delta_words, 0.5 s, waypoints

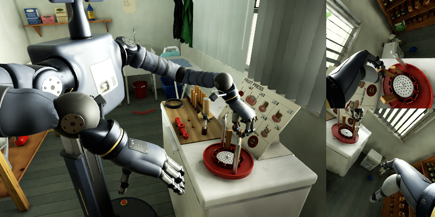R -44 341 301, 0 100 0, 99 0 16, 96, tips 15 -12 123, 21 106 124, 4 106 125, -13 107 122, -28 104 102. L 293 475 665, 1 100 0, -72 1 69, 5, tips 15 -38 124, 24 -58 125, 6 -57 125, -10 -42 56, -22 -42 51. Base. Camera 667, -2 46 89, 100 5 0

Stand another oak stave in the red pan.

R right 0 tipaway 0 L right 13 down 23 near 14 tipnear 1 cw 2 close 5t501485495i499508497m500508496r500500500l500500500 B500500500
